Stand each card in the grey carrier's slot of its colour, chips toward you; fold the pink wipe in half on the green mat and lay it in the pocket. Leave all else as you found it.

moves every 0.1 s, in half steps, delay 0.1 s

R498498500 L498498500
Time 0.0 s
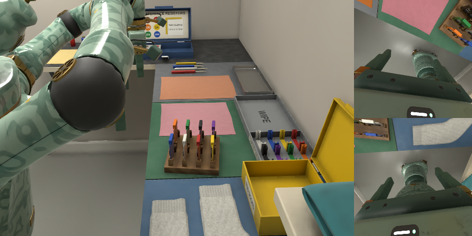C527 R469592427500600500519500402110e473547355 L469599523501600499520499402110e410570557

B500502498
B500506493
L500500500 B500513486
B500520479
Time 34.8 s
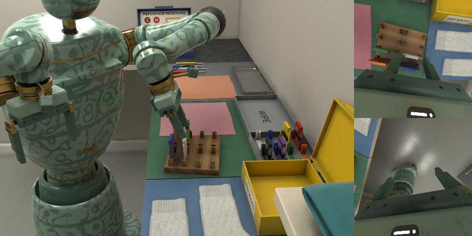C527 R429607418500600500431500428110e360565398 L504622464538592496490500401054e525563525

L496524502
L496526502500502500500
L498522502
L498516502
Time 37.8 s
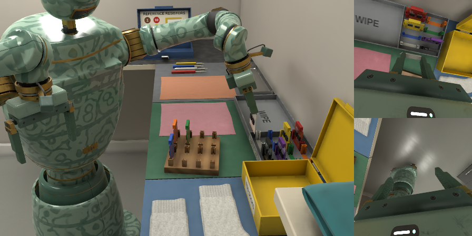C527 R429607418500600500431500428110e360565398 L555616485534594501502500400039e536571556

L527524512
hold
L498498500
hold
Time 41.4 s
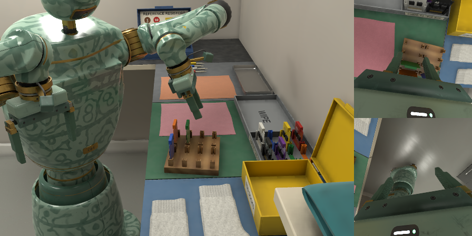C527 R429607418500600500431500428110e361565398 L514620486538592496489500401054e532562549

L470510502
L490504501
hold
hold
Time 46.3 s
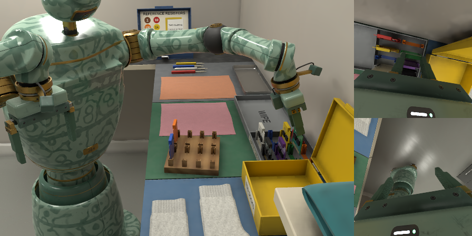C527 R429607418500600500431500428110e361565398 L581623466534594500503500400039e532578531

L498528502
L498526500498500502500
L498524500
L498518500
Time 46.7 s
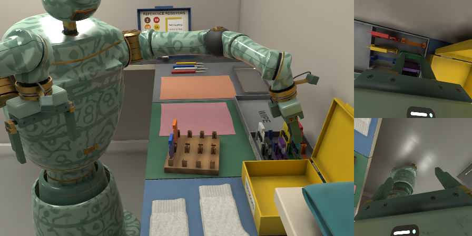C527 R429607418500600500431500428110e361565398 L581630466534594499503498400039e533581533

L498512498
L498506498
L496502498500502500515
hold
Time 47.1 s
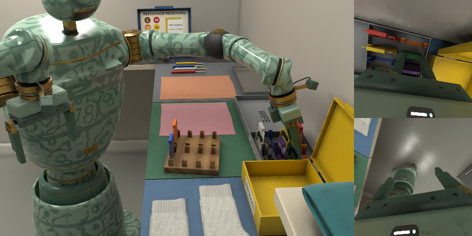C527 R429607418500600500431500428110e361565398 L581633466534594499503498400039e533582533

L500502502
hold
L500496502
L496482502
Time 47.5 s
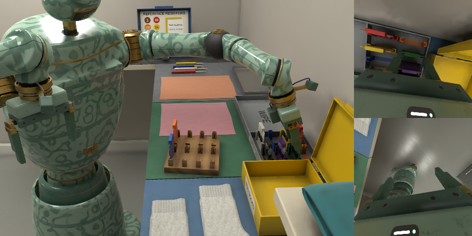C527 R429607418500600500431500428110e361565398 L581633466534594498502498400054e533583533

L492464501
L484446501
L472438500
L448452498
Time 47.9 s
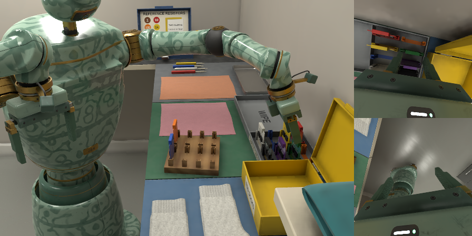C527 R429607418500600500431500428110e361565398 L579626466534594498502498400054e533579534

L426470501500502498500e500468522
L406486501502504498500e498466524
L396494501502506500500
L392502500502506500500
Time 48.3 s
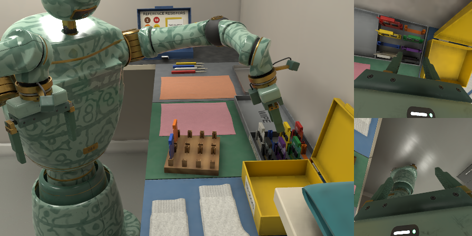C527 R429607418500600500431500428110e360565398 L565619466535594498500498400054e533572538

L394502501502504500500
L392500500502504500500
L390498500500506500500
L390500500502506500500
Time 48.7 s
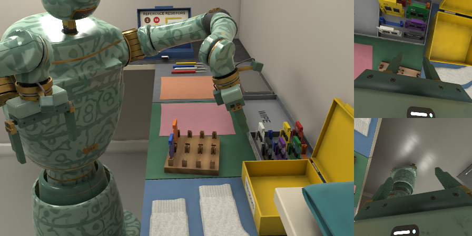C527 R429607418500600500431500428110e361565398 L542619465536593497496498400054e532566539

L392500500502504500500
L394500499502504500500
L394500501502506500500
L400504501502506500500
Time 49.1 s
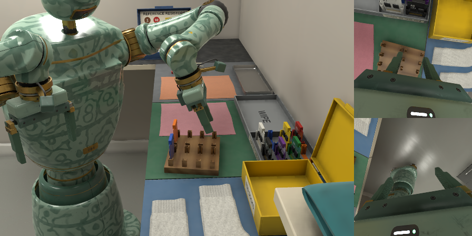C527 R429607418500600500431500428110e361565398 L516619465537593496491499400054e525557531

L408508500e469482456
L422512501500502500500
L440516502
L466510502e479486481
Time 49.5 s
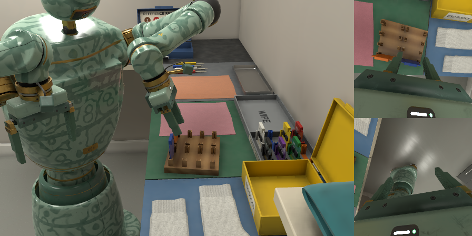C527 R429607418500600500431500428110e361565398 L499621465538592496489500401054e520554524

hold
hold
hold
hold
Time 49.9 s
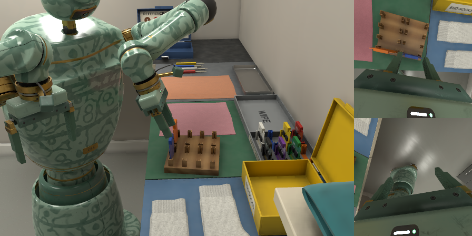C527 R429607418500600500431500428110e361565398 L495622465538592496489500401054e518552522

L496512502
L494524504500500498500e495502490
L496528502e491496489
L498520500e493498491
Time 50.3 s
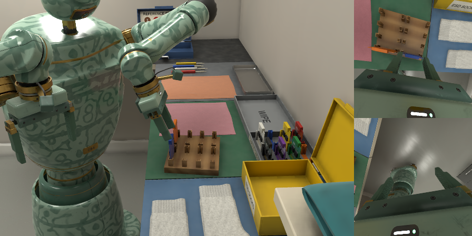C527 R429607418500600500431500428110e360565398 L494626466539592496489500401054e517552520

L500514502e498502496
L500510502
hold
hold
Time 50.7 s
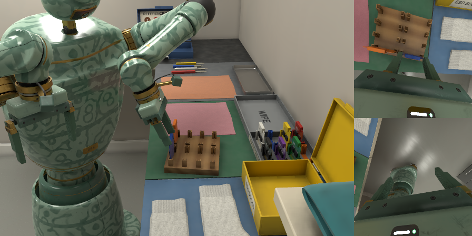C527 R429607418500600500431500428110e360565398 L494629466539592496489500401054e517553520

L500498500500500500477
hold
hold
hold
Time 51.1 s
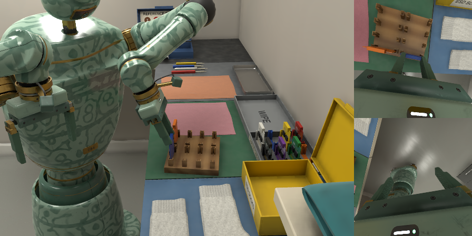C527 R429607418500600500431500428110e360565398 L494629465539592496489500401039e517553520

L498496502
L498482502500500500490
L498464502
L496444502
L498432502
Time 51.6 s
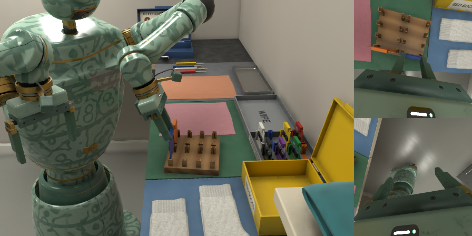C527 R429607418500600500431500428110e361565398 L494624466538592496489500401039e516551521

L508432503
L524444508500498500500
L553464516500496500500e525500544
L581486524500494502500
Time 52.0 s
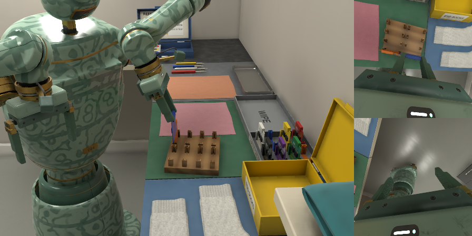C527 R429607418500600500431500428110e360565398 L497611467538592496489500401039e514543527

L598498529500494502500
L602498531500494500500
L600498531500492500500
L600500529502492502500
